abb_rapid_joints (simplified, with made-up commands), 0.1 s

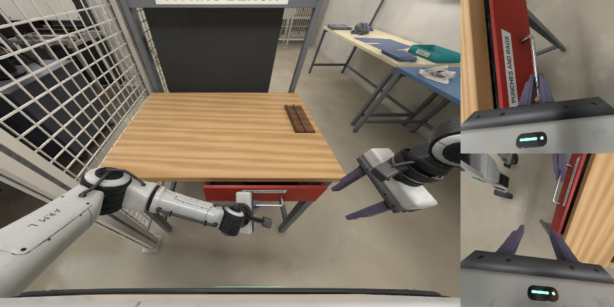R joints 34 84 -37 131 86 -84 -51, 334 -326 953, 8 10 -99, 99 9 9, 70. L joints 59 9 -113 95 12 -54 23, 410 -107 747, 49 -41 -77, -85 0 -53, 12. Torso joints 405. Base. Head 0 49. Camera 148 0 1372, 66 0 -75, 0 -100 0
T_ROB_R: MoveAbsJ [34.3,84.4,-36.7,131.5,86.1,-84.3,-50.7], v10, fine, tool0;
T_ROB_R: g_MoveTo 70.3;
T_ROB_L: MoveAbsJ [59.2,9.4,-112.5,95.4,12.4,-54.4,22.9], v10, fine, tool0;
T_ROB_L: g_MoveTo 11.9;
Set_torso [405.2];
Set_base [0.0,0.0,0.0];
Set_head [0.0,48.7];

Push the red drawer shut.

T_ROB_R: MoveAbsJ [34.3,84.4,-36.7,131.4,86.1,-84.3,-50.7], v10, fine, tool0;
T_ROB_L: MoveAbsJ [59.4,9.4,-112.3,94.3,12.0,-53.6,22.6], v80, fine, tool0;
T_ROB_L: g_MoveTo 0.5;
Set_head [0.0,48.6];
